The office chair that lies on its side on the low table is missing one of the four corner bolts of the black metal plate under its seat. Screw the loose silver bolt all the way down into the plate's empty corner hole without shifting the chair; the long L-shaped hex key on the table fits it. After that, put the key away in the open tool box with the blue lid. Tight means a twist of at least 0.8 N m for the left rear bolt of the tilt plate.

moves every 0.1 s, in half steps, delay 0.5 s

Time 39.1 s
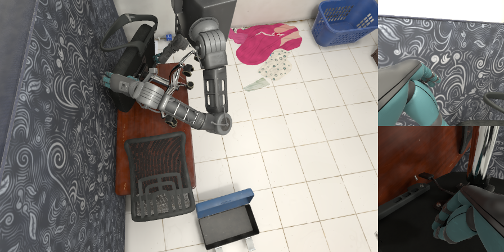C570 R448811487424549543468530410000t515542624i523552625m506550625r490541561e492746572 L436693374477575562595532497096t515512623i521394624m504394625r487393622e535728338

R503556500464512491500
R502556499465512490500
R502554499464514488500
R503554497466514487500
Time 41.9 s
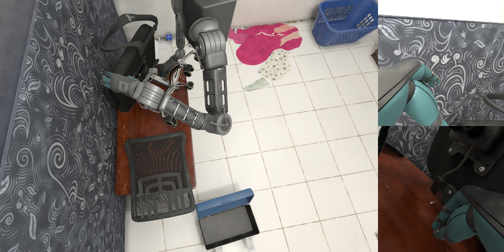C570 R457858480472594481420467449000t515542624i523552625m506550625r490541561e490753562 L436693374477575562595532497096t515512623i521394624m504394625r487393622e535728338

R548496523505484481500
R529498512
R509500505502496496500
R502500499
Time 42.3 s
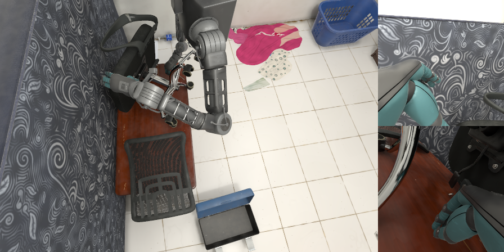C570 R472857486495599486425487435000t515542624i523552625m506550625r490541561e489747571 L436693374477575562595532497096t515512623i521394624m504394625r487393622e535728338

hold
hold
hold
Rt500498501i501506502m500496496
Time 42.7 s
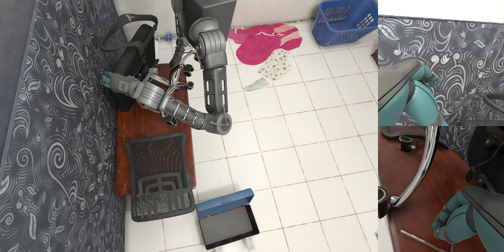C570 R482856491509599491432499426000t515542624i523552625m506550625r490541561e487743576 L436693374477575562595532497096t515512623i521394624m504394625r487393622e535728338

Rt499481503i501522504m499489484r500500501
Rt499469503i498536503m498487466r500499503
Rt498458499i493545497m500495457r500499504
Rt501466498i494531496m501504466r500499504
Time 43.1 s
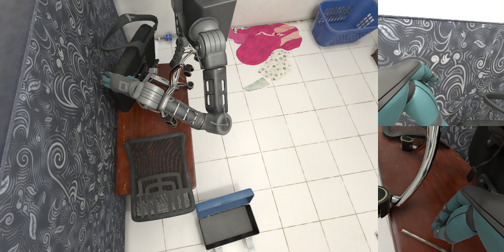C570 R483856491510599491433500426000t515542624i523552625m506550625r490541561e486743576 L436693374477575562595532497096t515512623i521394624m504394625r487393622e535728338

Rt501473495i495519495
Rt501486497i496508497m501503495
Rt500493498
hold
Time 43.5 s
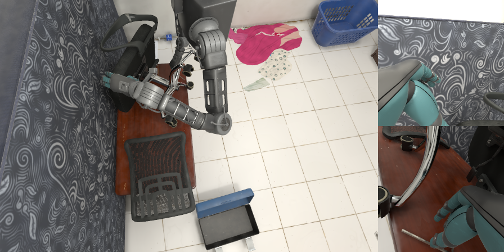C570 R483856491510599491433500426032t514514628i522587629m504537592r490541563e486743576 L436693374477575562595532497096t515512623i521394624m504394625r487393622e535728338

Rt500510501i500488501
R502502499t500511501i500483499
R503504497t500513501i500484497
R505506496t500510497i500485485
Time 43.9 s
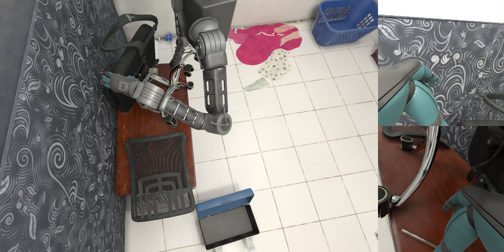C570 R483856491510599491433500426070t515489623i516605624m506543575r490540566e486743576 L436693374477575562595532497096t515512623i521394624m504394625r487393622e535728338

R506506495t500511490i501488484
R506506495t500513483i501490488
R506506495t500509485i501491495
R506506495t501511490i501489499
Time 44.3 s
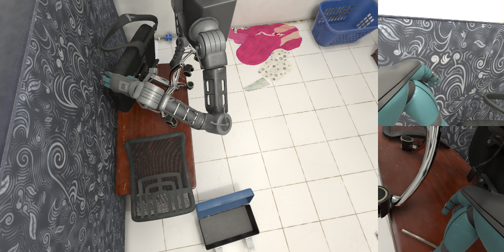C570 R483856491510599491433500426054t515498624i515591624m506543575r490540566e486743576 L436693374477575562595532497096t515512623i521394624m504394625r487393622e535728338

R506506495t501511497i501489500
R506508495t501510499i500495500
R506508495t501509500i500497500
R506506495t500501500m500500499
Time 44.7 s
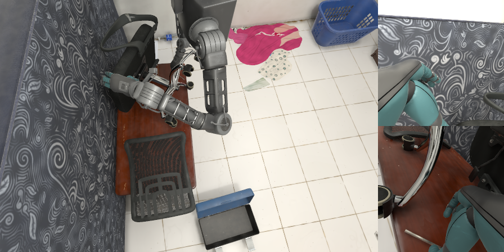C570 R484857490510599491433500426031t516513612i516576608m506543575r490540566e487744575 L436693374477575562595532497096t515512623i521394624m504394625r487393622e535728338

R506506495t500497499i501495499m500500498r500500499
R506506495t500501500i500499500m500501500r500500501
R506506495m500500501
R506506495r500500501
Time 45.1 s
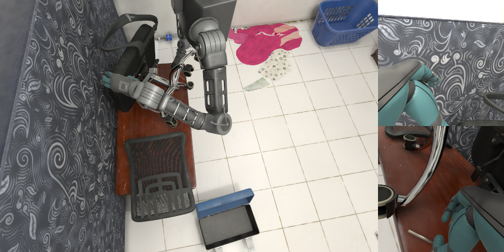C570 R485859489510599491433500426014t517525607i517565608m506543575r490540566e488745573 L436693374477575562595532497096t515512623i521394624m504394625r487393622e535728338

R505508496499500498500t500500499i500499500
R505508496t500502499i500497499m500500498r500500498
R503506495t500501500i500501500m500501500r500500499
R505504496i500501500
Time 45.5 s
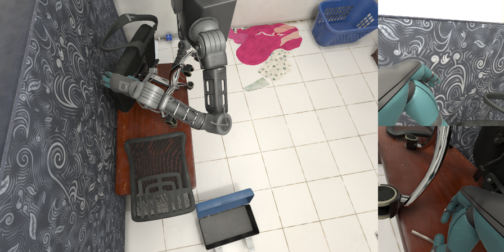C570 R486860488510599491433500426012t517526606i518563607m506544574r490540566e489746572 L436693374477575562595532497096t515512623i521394624m504394625r487393622e535728338

R505504496m500500501r500500501
hold
hold
hold
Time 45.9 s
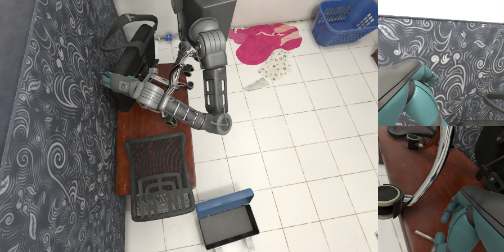C570 R488862487511599491433500426008t517529606i518562607m506543573r490540565e490747570 L436693374477575562595532497096t515512623i521394624m504394625r487393622e535728338

R501514502
R503526500498498501500e499512483
R504534499
R503534500500498500500
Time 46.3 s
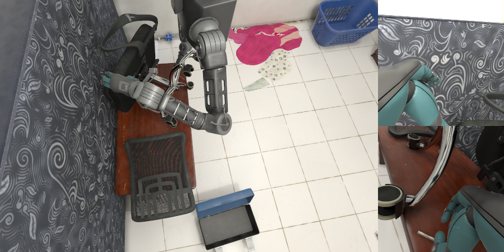C570 R488862486511599491433500426009t517530607i518564608m506543574r490540566e491748569 L436693374477575562595532497096t515512623i521394624m504394625r487393622e535728338

R503528500
R501518502
R501514502
R500514500
R499512498
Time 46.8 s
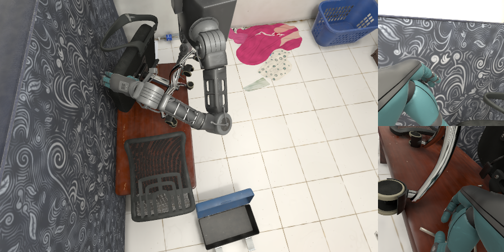C570 R489866486510599490433499425009t517530607i518564608m506543574r490540566e491750567 L436693374477575562595532497096t515512623i521394624m504394625r487393622e535728338

R499508498
hold
hold
R500504500t500505501i500496501
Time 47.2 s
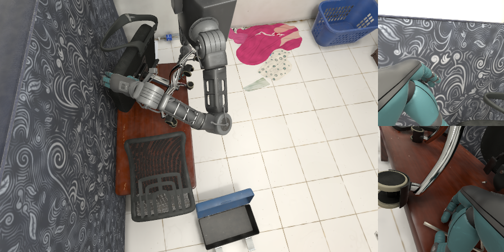C570 R489871486511599491434500425009t517530607i518564608m506543574r490540566e491752563 L436693374477575562595532497096t515512623i521394624m504394625r487393622e535728338

hold
Ri500495500
Ri501495500
Ri500495500
Rt500502500i500495500
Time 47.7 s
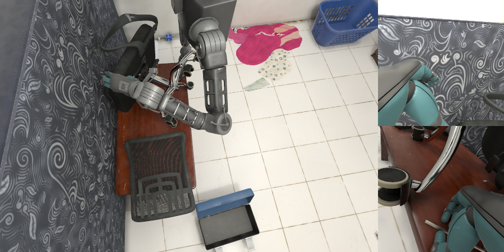C570 R489872486511599490434500425008t517530606i518564607m506543574r490540566e491752562 L436693374477575562595532497096t515512623i521394624m504394625r487393622e535728338

R497504500t500502500i500495500
Rt500503500
Rt500503501i500496501
Rt500503501
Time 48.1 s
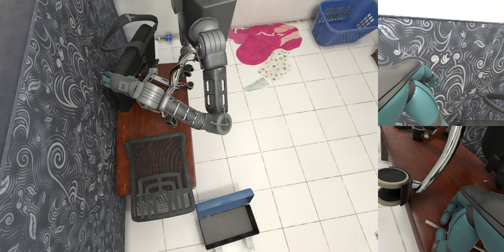C570 R489872486511599490434500425002t517534606i518559608m506543574r490540566e491752562 L436693374477575562595532497096t515512623i521394624m504394625r487393622e535728338

Rt500499500i500499500
Rt501502498i501498498m500500497r500500498
Rr500500497
Rt501503499i501496499m500500497
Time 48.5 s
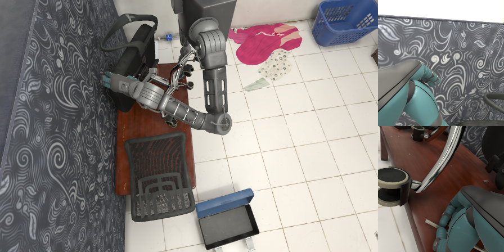C570 R489872486511599490434500425000t517537606i519553607m506543574r490540566e491752562 L436693374477575562595532497096t515512623i521394624m504394625r487393622e535728338

Rt500503499m500500497r500500497
hold
Rm500500497r500500497
hold
Rm500500497r500501497
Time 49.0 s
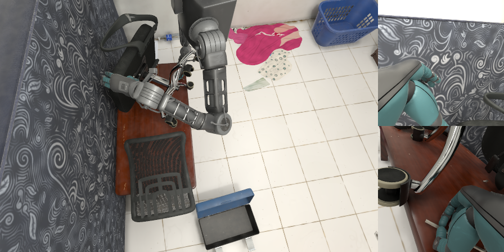C570 R489873486510599490434500425000t518537605i520552607m506543572r490540564e491752562 L436693374477575562595532497096t515512623i521394624m504394625r487393622e535728338

hold
hold
R503494503m500501498r500501499
R503482503500498500500
R501476502
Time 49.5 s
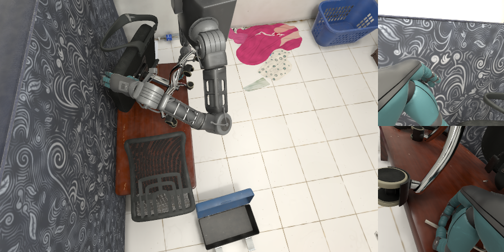C570 R489872486510599490434500425000t518537606i520552607m507543567r490541559e491752562 L435693374477575562595532497096t515512623i521394624m504394625r487393622e535728338

R500478500t500503499i500498498
R500480500t500502499m500500502r500500501
R500482500r500500502
R500488500i500498499m500500503
hold
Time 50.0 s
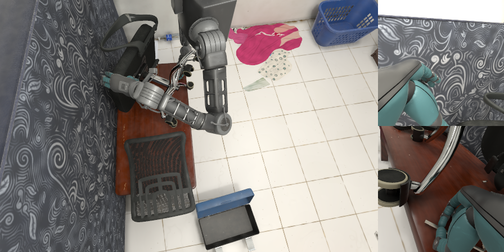C570 R489871486511599490434500425000t518537606i520551608m507544565r490542558e491752564 L436693374477575562595532497096t515512623i521394624m504394625r487393622e535728338

hold
hold
R500500500
hold
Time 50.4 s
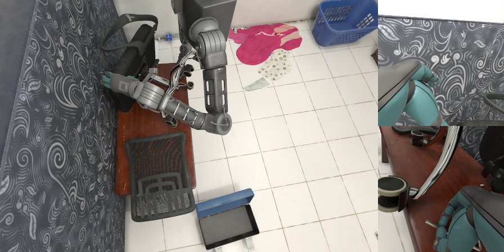C570 R489867486511599490434500424000t517537606i519552608m507544566r490542559e491750567 L436693374477575562595532497096t515512623i521394624m504394625r487393622e535728338

R496500501503496503500
R493502504504490507500
R487502506503482510500
R484502508505476512500
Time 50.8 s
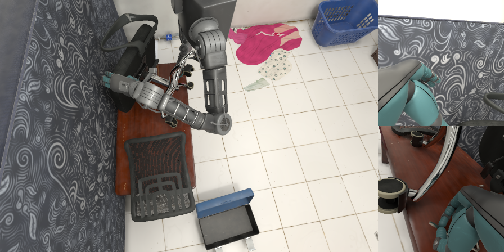C570 R489866486511599490434500425000t517537606i519552608m507544568r490542560e491749567 L436693374477575562595532497096t515512623i521394624m504394625r487393622e535728338

R481502508504474515500
R480502507506472516500
R481504508506472516500
R482504510506474513500
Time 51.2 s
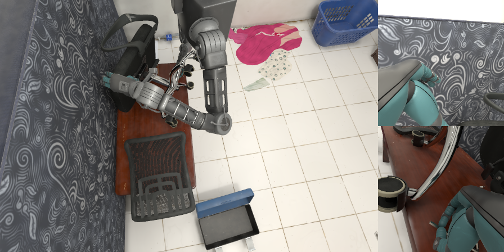C570 R488866487509599492437499423000t517537606i519552608m507544568r490542560e491749567 L436693374477575562595532497096t515512623i521394624m504394625r487393622e535728338

R482504510506474513500
R481502508504474515500
R481502508504474515500
R481504508504474515500
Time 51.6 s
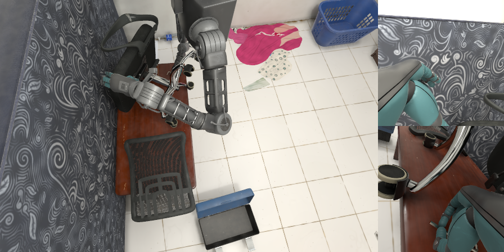C570 R484867488500600496452496413000t517537606i519552608m507544568r490542560e487749568 L436693374477575562595532497096t515512623i521394624m504394625r487393622e535728338

R482504507506474516500
R481502505504474517500
R483502501504474517500e479500497
R483504499503474519500
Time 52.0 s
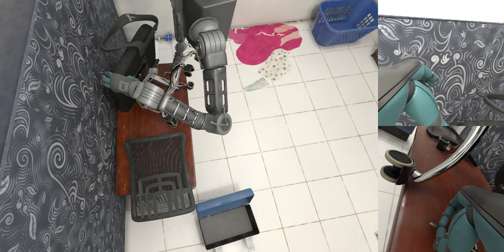C570 R480867490490600499469496405000t517537606i519552608m507544568r490542560e483749568 L436693374477575562595532497096t515512623i521394624m504394625r487393622e535728338

R482502494500476518500
R484502493500478518500
R484502490498478520500
R486504486497478521500
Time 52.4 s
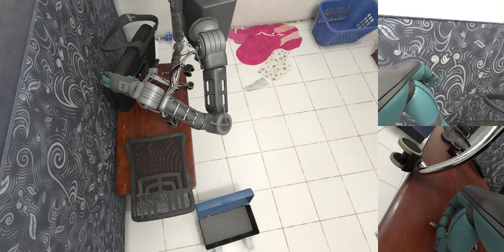C570 R476868492479598500488497401000t517537606i519552608m507544568r490542560e480748569 L436693374477575562595532497096t515512623i521394624m504394625r487393622e535728338

R483504483495478522500
R485502482495480522500
R485502482495480522500
R485502482495480522500
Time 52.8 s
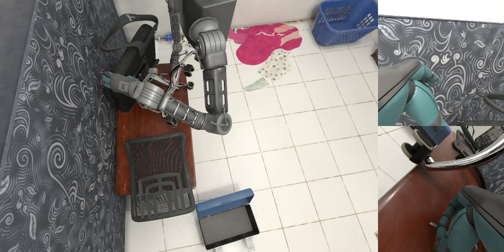C570 R471868491467594496505498400000t517537606i519552608m507544568r490542560e477749568 L436693374477575562595532497096t515512623i521394624m504394625r487393622e535728338

R483504483495480522500
R483504483495480522500
R487502485495482519500
R488502486496484517500
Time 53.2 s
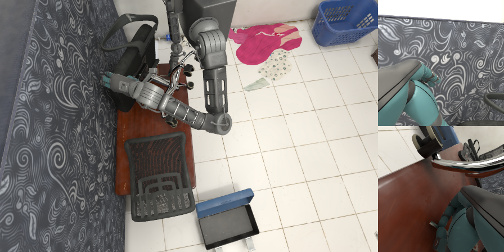C570 R468869488454588488521497402000t517537606i519552608m507544568r490542560e473750564 L436693374477575562595532497096t515512623i521394624m504394625r487393622e535728338

R494502492498490510500
hold
hold
hold
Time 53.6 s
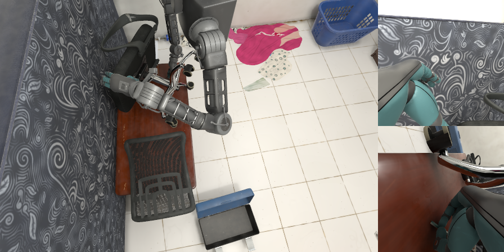C570 R464869484443579477535499406000t517537606i519552608m507544568r490542560e470752560 L436693374477575562595532497096t515512623i521394624m504394625r487393622e535728338

R502500499500502500500
R500502497
R499502493502504499500
R498502491502504499500
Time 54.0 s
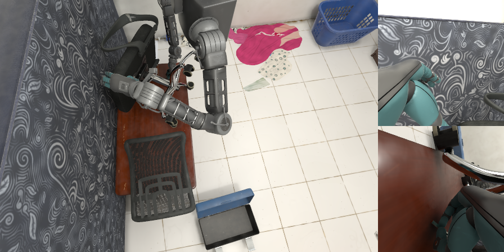C570 R462869481439574471543500410000t517537606i519552608m507544568r490542560e469753558 L436693374477575562595532497096t515512623i521394624m504394625r487393622e535728338

R498502491500504500500
R496502493500504500500
R496502493502504499500
R498502491502504499500
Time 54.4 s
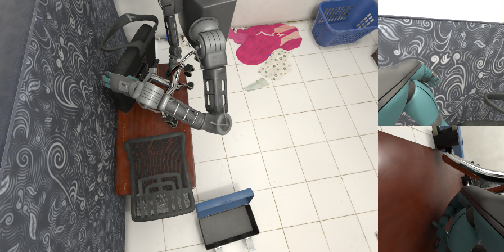C570 R462869481439574473541500409000t517537606i519552608m507544568r490542560e469753558 L436693374477575562595532497096t515512623i521394624m504394625r487393622e535728338

R499502493500504500500
R499502493499506498500
R498502491
R498502491502504499500
